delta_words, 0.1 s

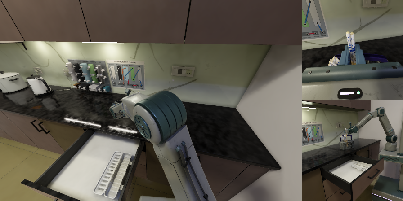R -69 365 609, 46 15 87, 89 -8 -46, 12. Base. Camera 1469, 0 54 84, 100 0 0

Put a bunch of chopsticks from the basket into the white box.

R up 6 close 4 B500500500
